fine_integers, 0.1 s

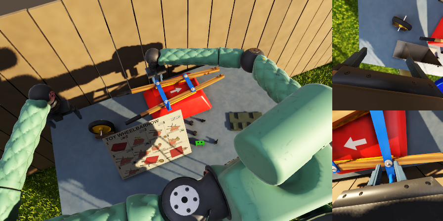R 850 113 175, 0 0 -100, -3 100 0, 35. L 628 602 403, 0 0 -100, 0 -100 0, 110. Base. Camera -5 283 1303, 49 -11 -87, -35 -93 -8
84976,11262,17455,464,-31378,34,3463,62840,60193,40284,31411,-1,-38,11000,0,0,0

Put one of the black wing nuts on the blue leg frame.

81411,8999,20143,2323,-31290,48,3463,62828,60179,40294,31423,0,-20,11000,1,4,3
